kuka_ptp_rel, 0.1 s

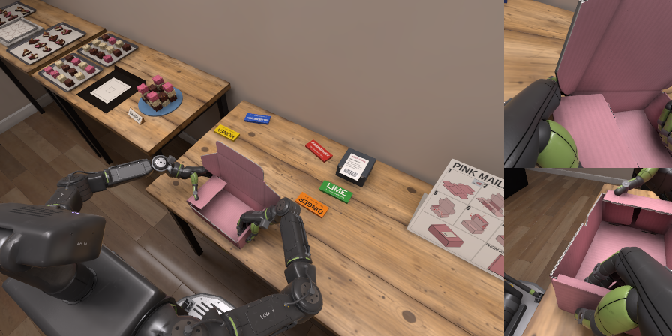R joints 53 28 -69 70 108 -77 -45, 406 -67 835, -53 7 -84, 10 99 2, 10, tips 13 32 125, 21 56 124, 4 58 124, -12 57 121, -27 58 109. L joints 38 50 -58 83 122 -36 1, 496 146 872, -23 -83 -50, -97 21 11, 96, tips 18 26 115, 21 -120 115, 4 -119 117, -13 -117 116, -29 -111 97. Torso joints 457. Base. Camera 97 -395 1842, 47 38 -80, 55 -83 -8

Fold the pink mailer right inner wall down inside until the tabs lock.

R: GRIP(0.0)
